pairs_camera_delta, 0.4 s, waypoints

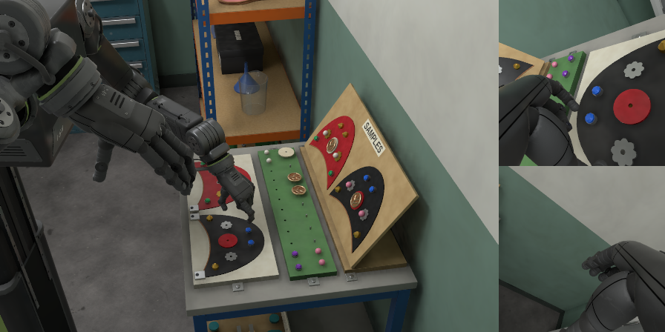R -118 10 619, 2 80 60, 100 1 -5, 81, tips 13 -10 103, 18 89 104, 3 90 105, -11 90 102, -24 88 86. L -29 116 1313, 2 80 60, -78 -37 51, 42, tips 13 -2 98, 12 -76 99, 5 -37 62, -8 -34 53, -18 -32 49. Base. Camera 923, -2 -80 -60

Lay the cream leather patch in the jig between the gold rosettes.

R: position x=+0 y=-1 z=+1 rotation rx=-0.1 ry=+0.0 rz=+0.0 | L: position x=+65 y=-91 z=+116 rotation rx=-0.1 ry=-4.0 rz=-2.9 grip=-1 thumb thumb_x=+0 thumb_y=+0 thumb_z=+0 index index_x=+0 index_y=+0 index_z=+0 middle middle_x=+0 middle_y=+0 middle_z=+0 ring ring_x=+0 ring_y=+0 ring_z=+2 little little_x=+0 little_y=+0 little_z=+0 | base forward=+0 left=+0 turn_left=+0.0
